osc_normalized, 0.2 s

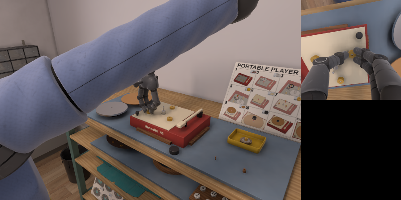R 697 -66 89, 0 1 -100, 22 97 1, 12, tips 0 -17 176, 15 16 177, -15 18 177. Base. Camera 29 -657 506, 69 61 -39, 65 -76 -3

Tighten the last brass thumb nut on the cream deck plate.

[0.002, 0.002, 0.000, -0.010, 0.004, -0.584, 0.99, 0.000, -0.007, 0.005, 0.000, 0.000, 0.000, 0.000, 0.000, 0.000, 0.000, 0.000, 0.000]
